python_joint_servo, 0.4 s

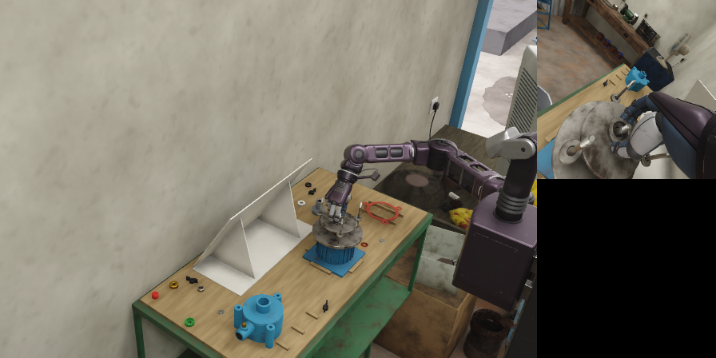R joints 86 36 -88 80 118 -66 -56, 522 -61 168, -2 2 -100, -6 100 2, 35, tips 12 14 104, 20 62 105, 6 61 105, -8 35 47, -18 35 43. Torso joints 738. Base. Camera -137 1255 1238, 49 -68 -54, -80 -60 5
arm.servo_j([1.499, 0.628, -1.536, 1.403, 2.061, -1.152, -0.975])
arm.gripper.move(0.035)
arm.move_thumb(0.012, 0.014, 0.104)
arm.move_index(0.020, 0.062, 0.105)
arm.move_middle(0.006, 0.061, 0.105)
arm.move_ring(-0.008, 0.035, 0.047)
arm.move_little(-0.018, 0.035, 0.043)
torso.move(0.738)
base.move(0.000, 0.000, 0.000)

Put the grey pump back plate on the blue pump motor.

arm.servo_j([1.443, 0.622, -1.560, 1.388, 2.043, -1.100, -1.018])
arm.gripper.move(0.021)
arm.move_thumb(0.012, 0.016, 0.104)
arm.move_index(0.020, 0.061, 0.105)
arm.move_middle(0.005, 0.060, 0.105)
arm.move_ring(-0.008, 0.036, 0.047)
torso.move(0.740)
